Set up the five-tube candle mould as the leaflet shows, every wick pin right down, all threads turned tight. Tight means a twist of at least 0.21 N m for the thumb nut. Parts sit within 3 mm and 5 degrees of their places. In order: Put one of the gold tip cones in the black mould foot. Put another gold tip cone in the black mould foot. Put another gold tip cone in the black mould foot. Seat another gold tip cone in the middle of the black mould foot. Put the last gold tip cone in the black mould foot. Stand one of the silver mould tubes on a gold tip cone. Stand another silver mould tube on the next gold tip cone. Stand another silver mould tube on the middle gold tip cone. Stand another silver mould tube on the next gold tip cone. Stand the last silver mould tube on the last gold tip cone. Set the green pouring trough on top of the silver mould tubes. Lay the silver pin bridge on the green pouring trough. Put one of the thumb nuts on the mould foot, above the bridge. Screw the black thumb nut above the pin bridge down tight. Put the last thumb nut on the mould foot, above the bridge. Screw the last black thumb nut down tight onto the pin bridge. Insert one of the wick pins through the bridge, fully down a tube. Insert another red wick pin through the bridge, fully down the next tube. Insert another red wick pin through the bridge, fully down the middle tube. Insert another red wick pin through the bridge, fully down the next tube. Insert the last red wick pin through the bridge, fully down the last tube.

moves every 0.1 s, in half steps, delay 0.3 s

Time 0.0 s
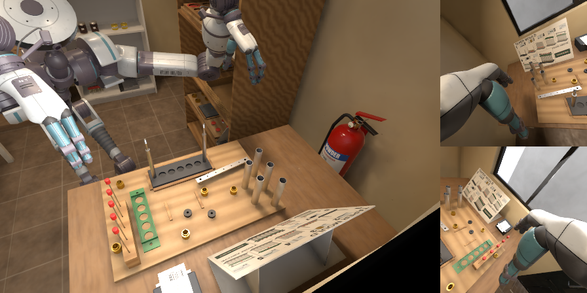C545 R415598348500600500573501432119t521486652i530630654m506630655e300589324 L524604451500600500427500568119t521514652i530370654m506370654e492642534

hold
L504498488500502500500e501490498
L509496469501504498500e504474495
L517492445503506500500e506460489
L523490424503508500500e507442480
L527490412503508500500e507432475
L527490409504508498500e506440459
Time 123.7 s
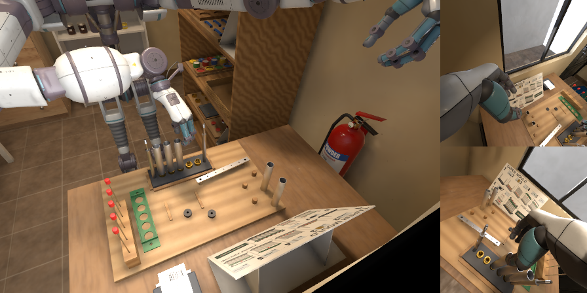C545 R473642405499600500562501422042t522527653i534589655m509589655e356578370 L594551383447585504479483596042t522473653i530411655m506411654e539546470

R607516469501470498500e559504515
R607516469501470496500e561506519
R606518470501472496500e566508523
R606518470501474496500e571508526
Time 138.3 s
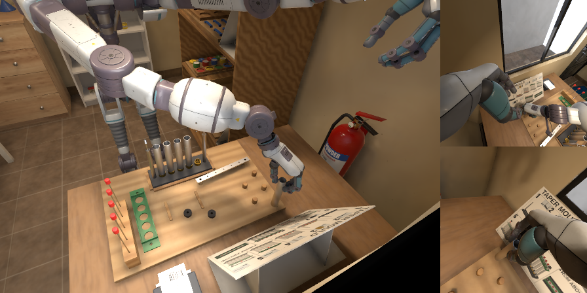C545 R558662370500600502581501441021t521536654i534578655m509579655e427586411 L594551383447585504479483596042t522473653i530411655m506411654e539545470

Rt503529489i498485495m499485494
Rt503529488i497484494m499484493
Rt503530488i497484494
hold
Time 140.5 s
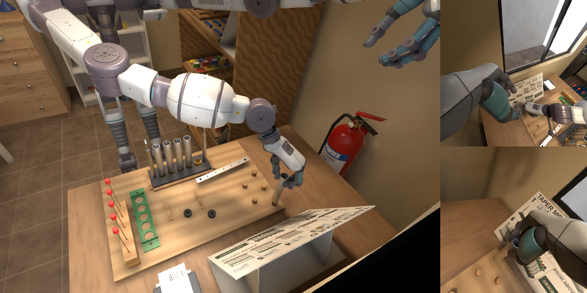C545 R558655370500600501580501440015t521541652i534578654m508576654e425584408 L594551383447585504479483596042t522473653i530411655m506411654e539545470

R405464525502508501500e404478424
R398466531502508501500t502522492m500490495e405480433
R400470535503508502500e411484442
R403472534503508502500e416484451
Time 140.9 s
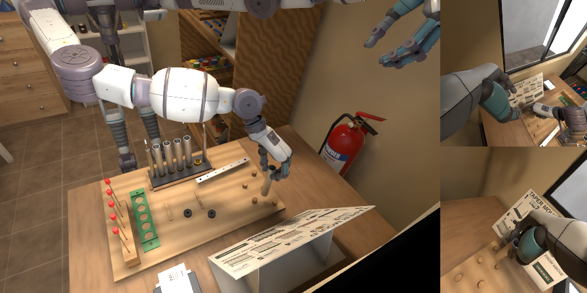C545 R544649374501600500576500435015t521541653i534578654m509576654e412580394 L594551383447585504479483596042t522473653i530411655m506411654e539545470

R404476537502508504500e422484458
R403482541502510504500e427488467
R404488547502512504500t502523492i497486495m500489495e435492473
R406494554500516503500e445496480
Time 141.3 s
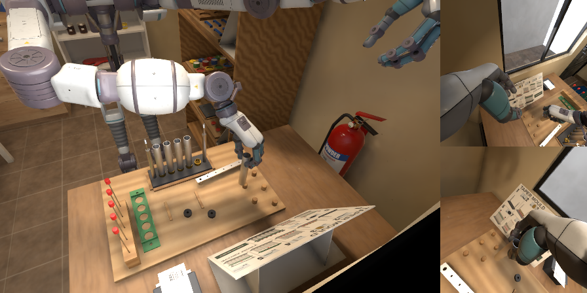C545 R523643381501600501572500431015t521541652i534578654m509576654e392576381 L594551383447585504479483596042t522473653i530411655m506411654e539546470

R410502562500518503500e455504486
R420508572503522502500e473510492
R429514576502524504500e490516500
R436520580502526504500e508524506
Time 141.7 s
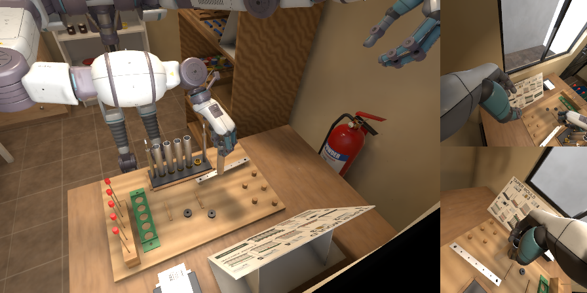C545 R503641392501600500565500424015t521541652i534578654m509576654e378574375 L594551383447585504479483596042t522473653i530411655m506411654e539545470

R445522579500528503500e517528511
R459524564500524503500e521526511
R473520542500516503500
R487512520502508504500
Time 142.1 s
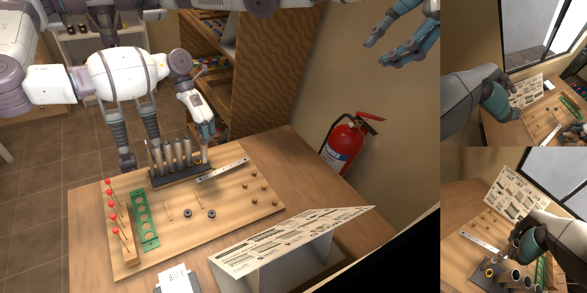C545 R488643408501600501550500414015t521541652i534578654m509576654e373578374 L594551383447585504479483596042t522473653i530411655m506411654e539545470

R497506508
hold
R500500500499500502500
hold
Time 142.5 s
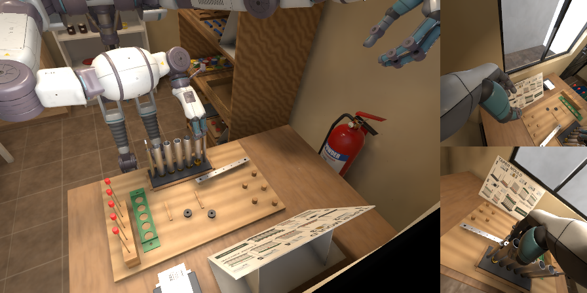C545 R483647416500600501541501409015t521541652i534578654m509576654e376583376 L594551383447585504479483596042t522473653i530411655m506411654e539545470

hold
R500510500499500502500
R500520500498500503500
R502524501
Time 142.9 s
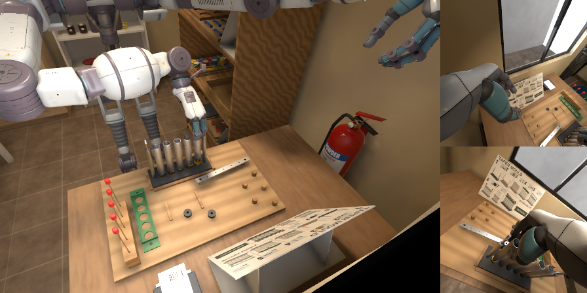C545 R483647416499600501541501409015t521541652i534578654m509576654e377583376 L594551383447585504479483596042t522473653i530411655m506411654e539545470

R502520501
R499512502
hold
R500498500
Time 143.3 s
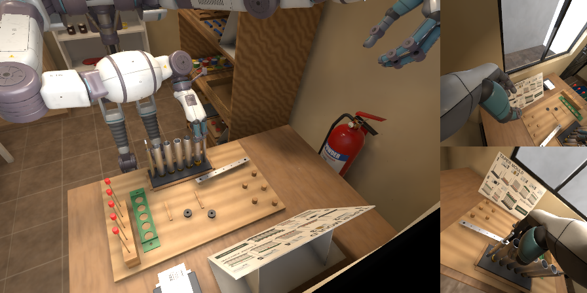C545 R483651416498600500541501409015t521541652i534578654m509576654e378584377 L594551383447585504479483596042t522473653i530411655m506411654e539546470

hold
hold
hold
R501502498
R501504498
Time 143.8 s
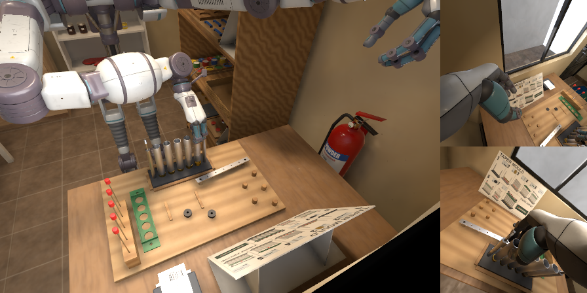C545 R483652416498600500541501409015t521541652i534578654m509576654e378585377 L594551383447585504479483596042t522473653i530411655m506411654e539545470

R503506500
R502508501t503523492i497485495
R500510500
R500512500
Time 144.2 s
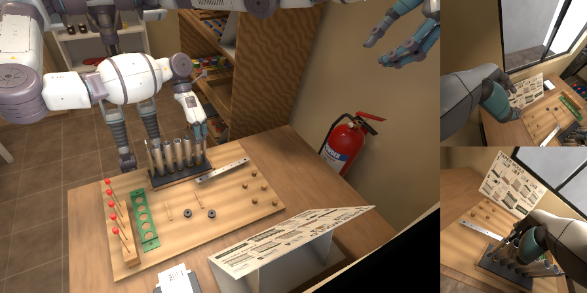C545 R483652416498600500541501409015t521541652i534578654m509576654e378586377 L594551383447585504479483596042t522473653i530411655m506411654e539545470

hold
hold
hold
Rt501512497i498492498m500494498
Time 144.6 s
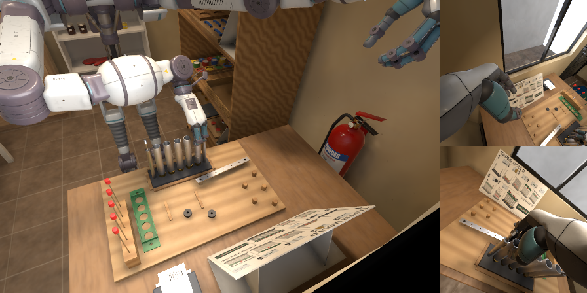C545 R483654416498600500541501409015t521541652i534578654m509576654e378587378 L594551383447585504479483596042t522473653i530411655m506411654e539545470

Rt500501500i500499500m500499500
Rt500499500i500501500m500501500
hold
Rt500500499i500501500m500501500
Rt500500499i500501500m500501500
Rt500495500i500505500m500506500
Rt500492501i499508500m500509500
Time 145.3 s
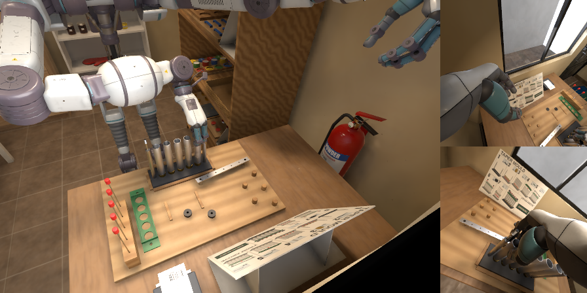C545 R483654416498600500541501409020t521539653i535580655m509578654e378587378 L594551383447585504479483596042t522473653i530411655m506411654e539545470

Ri499506500
Ri499502500m500503500
Rt500499500i500498500m500499500
Ri500498500
hold
